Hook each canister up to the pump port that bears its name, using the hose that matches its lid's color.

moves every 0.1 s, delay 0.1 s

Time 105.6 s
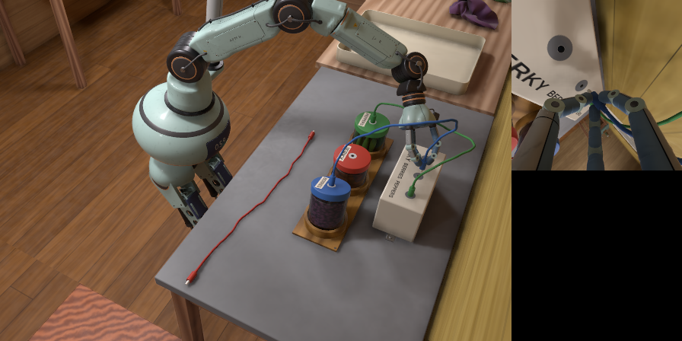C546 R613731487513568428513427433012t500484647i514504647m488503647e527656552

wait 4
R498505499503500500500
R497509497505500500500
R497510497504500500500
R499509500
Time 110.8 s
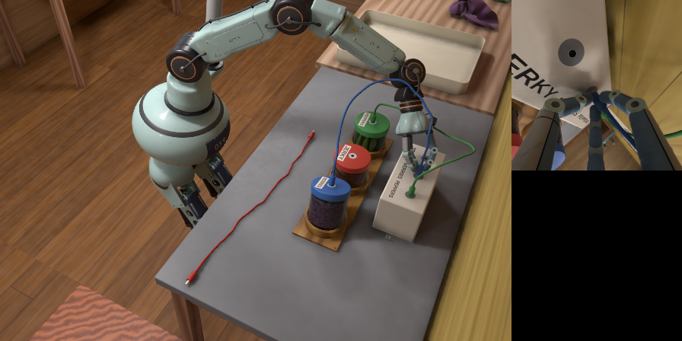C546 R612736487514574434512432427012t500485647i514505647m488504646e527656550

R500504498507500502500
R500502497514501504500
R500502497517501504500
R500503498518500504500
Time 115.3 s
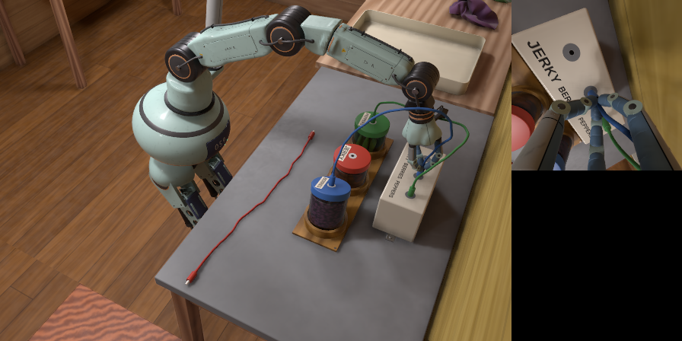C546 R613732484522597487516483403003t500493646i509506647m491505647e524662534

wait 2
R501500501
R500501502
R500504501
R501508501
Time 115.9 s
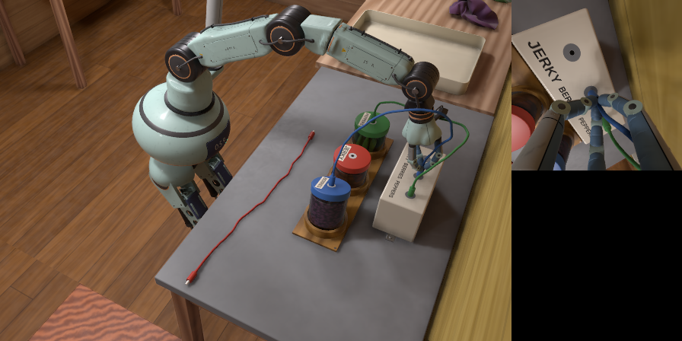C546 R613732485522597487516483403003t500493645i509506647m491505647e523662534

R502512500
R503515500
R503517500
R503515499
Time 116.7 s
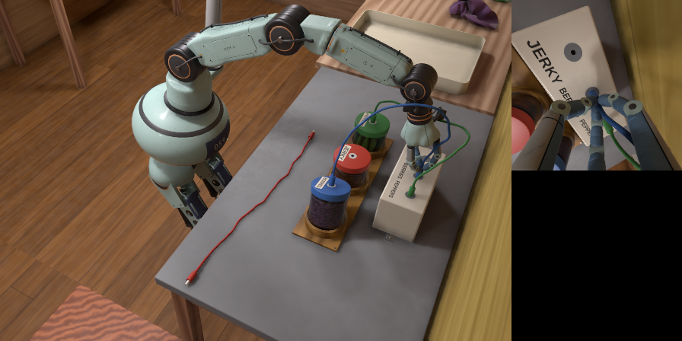C546 R613733485522597487516483403003t500493645i509506646m491505647e524662534

hold
hold
hold
hold
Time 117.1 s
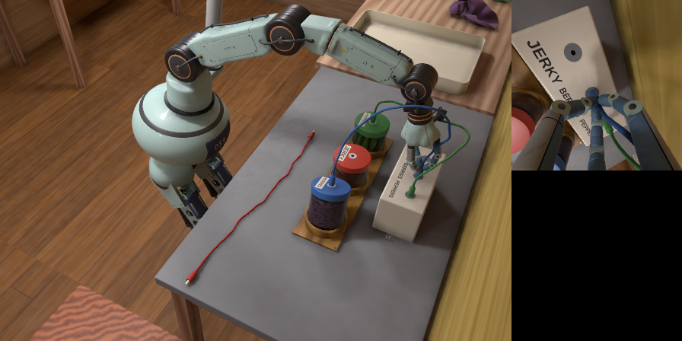C546 R613733485522597487516483403003t500493645i509506646m491505647e524662534

hold
Rt500522485i472482475m530483474
Rt500505494i488492489m513492488
Rt500485500i508504498m492505498
Rt500482501i516508500m484510500
Rt500478503i518510502m482511502
Rt500489502i511507502m488507502
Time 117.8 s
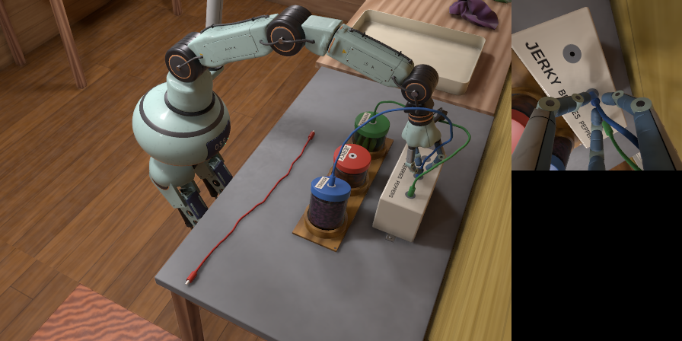C546 R613734485522597487516483403034t500475646i522512646m479512646e524662534

Ri504502501m496502501
hold
Rt500501500
R500499500i499500500
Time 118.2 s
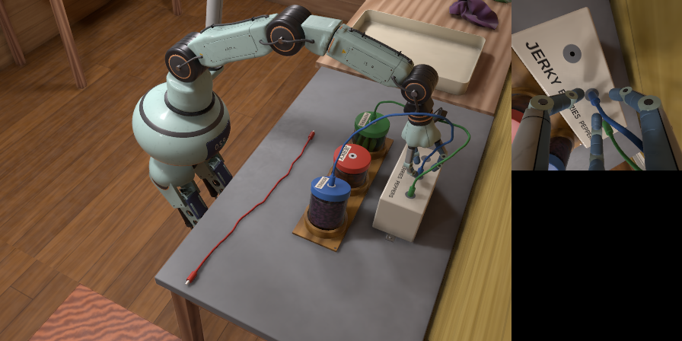C546 R613734485522597487516483403043t500470647i526514647m475515647e524662534

hold
R500498500
R499492500500500499500
R499483500
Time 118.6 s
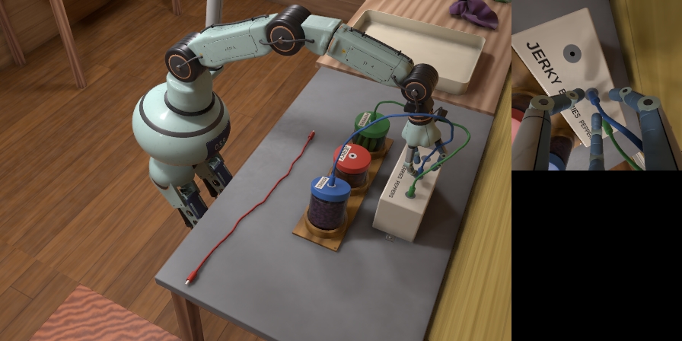C546 R613733485522597487516483403042t500471647i525515646m475515647e524662534

R498472501499500498500
R497461502498500497500
R494453503498500497500
R493450504499500497500
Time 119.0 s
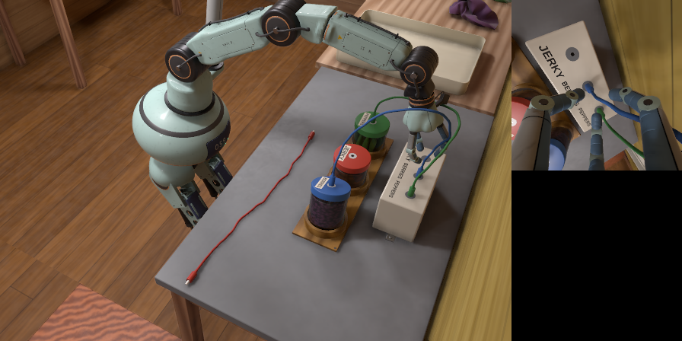C546 R612716486526595485515480403042t500471647i525515646m475515647e519653537

R493449504499500496500
R492449504498500496500
R492450505498500497500
R492451506498500497500i501501500
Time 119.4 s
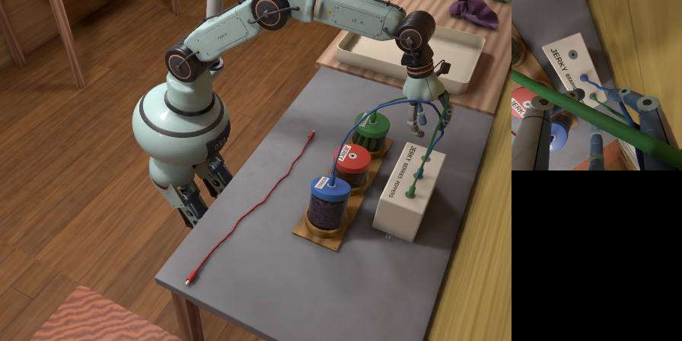C546 R609698487531594483514478403040t500471647i523513646m475515647e514646539

R494453505498500496500i504503501
R495457506497500496500i507505501
R497464507i510507502
R498469507i513508502
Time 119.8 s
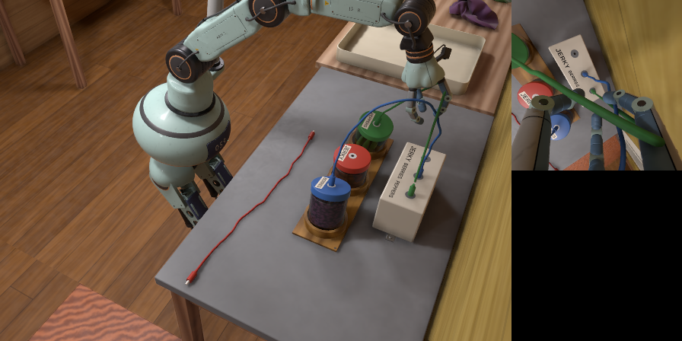C546 R606689487531594485513480403036t500471647i517510645m475515647e512644540

Ri514509502
Ri516509502
Ri516509501
Ri516509501
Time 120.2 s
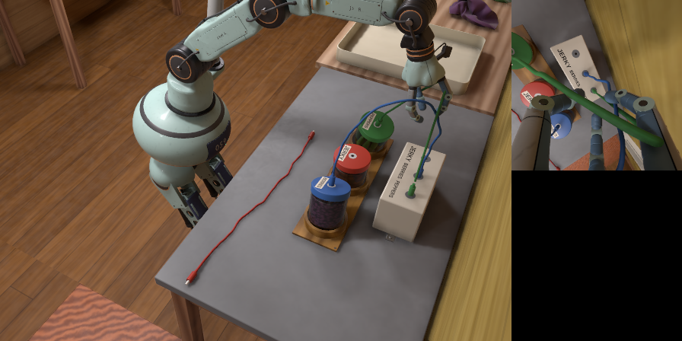C546 R606688487530594486513481403038t500471647i520512646m475515647e512644539

Ri516509501
Ri516509501
hold
R500474507i515509500
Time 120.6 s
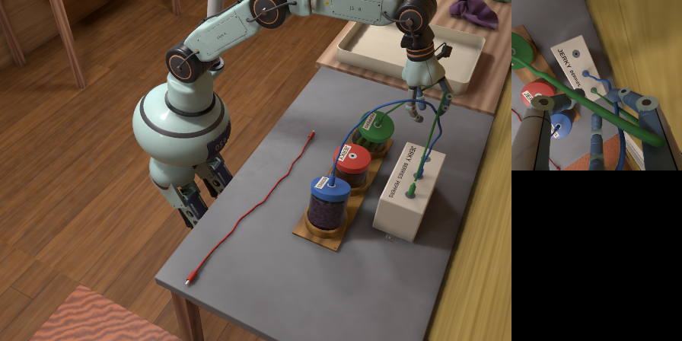C546 R606688487530594486513481403041t500471647i524514647m475515647e512645539

R499478508
R498482508
R498486508
R498491508
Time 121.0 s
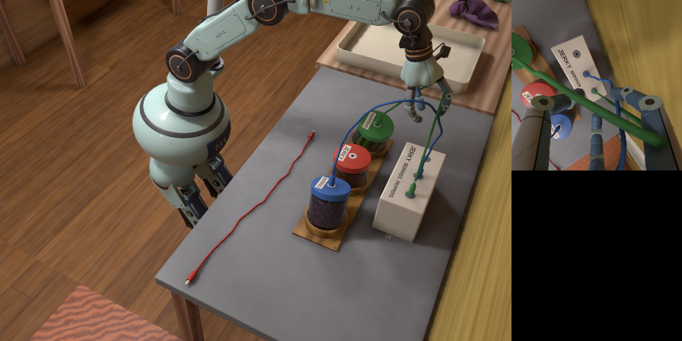C546 R606689488530594485513481403044t500471647i528516647m475515647e511643540

R498494508i509506500
R499497507i507504500
R499500506i505503500
R499501505i503501500
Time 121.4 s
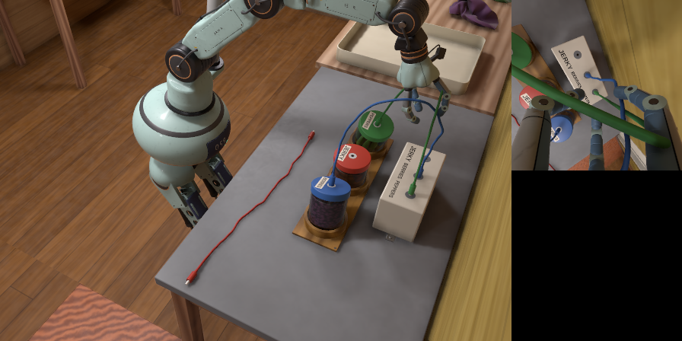C546 R605692490532593483513478403048t500471647i532519647m475515647e508639543

R499504505497499498500i501500500
R500507504i499499500
R499508503i497498500
R499509502i496498500
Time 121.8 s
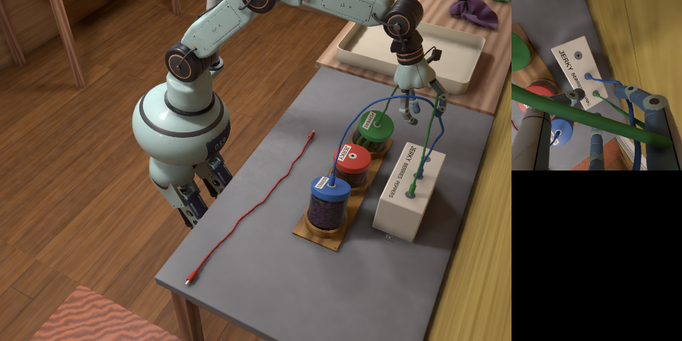C546 R605694492534592482513476404048t500471647i532519647m475515647e507638544

R499510502i495497500
R499511502i495497500
R499510502
R499508502
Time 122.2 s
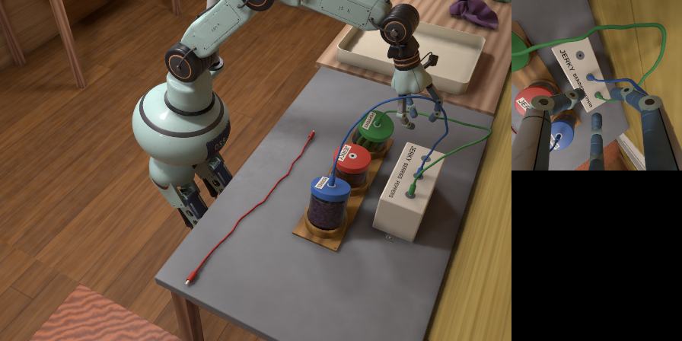C546 R604699492534592481513475404043t500471647i527515647m475515647e506637545

hold
hold
hold
hold
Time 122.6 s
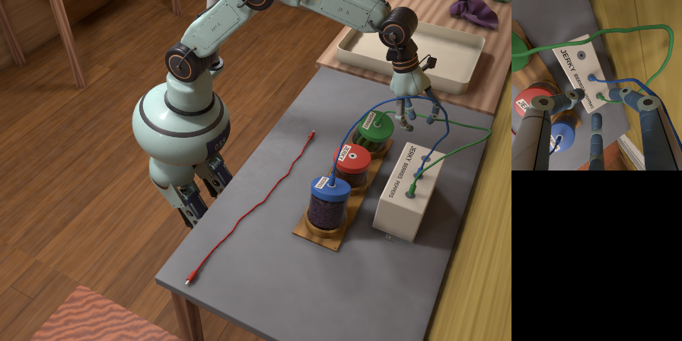C546 R604700493534592481513475404042t500471647i525515647m475515647e506636545

hold
hold
hold
R499500501t500502500i498499500m502499500
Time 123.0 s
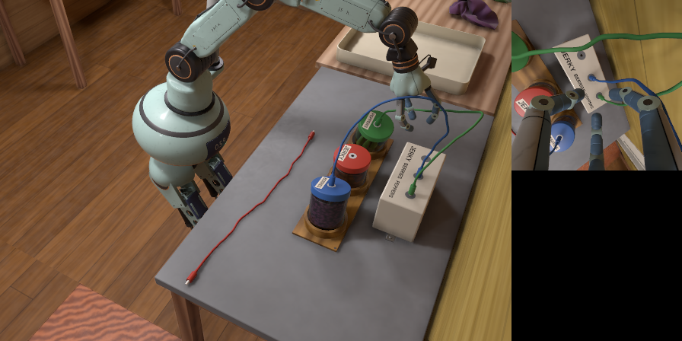C546 R604700493534592481513475404042t500471647i525515647m475515647e506636545

R493499507t500506500i495497500m505497500
R486498515
R476497525501499502500t500506500i495497500m505497500
R470498533502498504500t500506500i495497500m505497500
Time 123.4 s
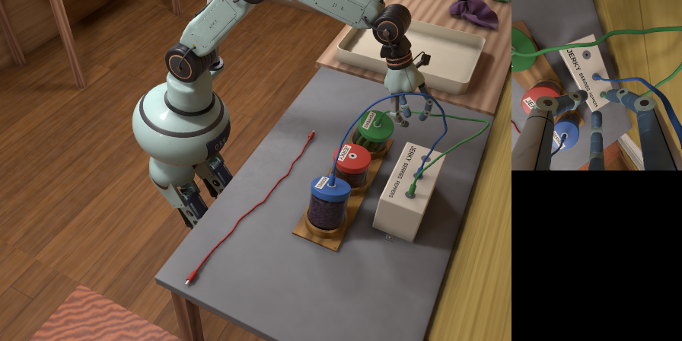C546 R599700497534592481513475404032t500477647i521512647m479512647e503633547

R468500537503497505500t500506500i495497500m505497500
R468502538503497507500t500506500i495497500m505497500
R471505539503497508500t500506500i495497500m505497500
R475508541504497508500t500506500i495497500m505497500
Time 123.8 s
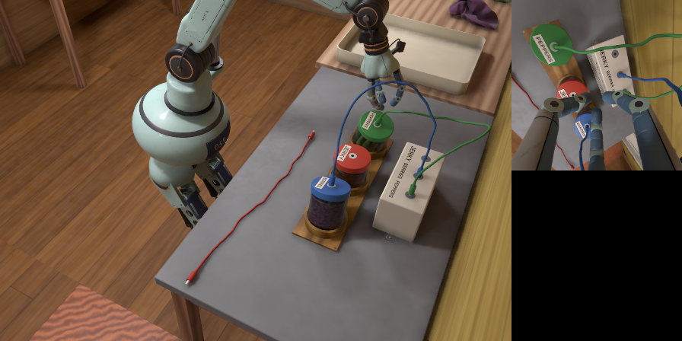C546 R584701516526596486520481404016t500485647i515508647m485508647e489623557

R482511543504497507500t500506500i495497500m505497500
R488514545504497508500t500506500i495497500m505497500
R497516545504497508500t500506499i495497499m506497499
R505519544504497507500t500506499i494497499m506497499
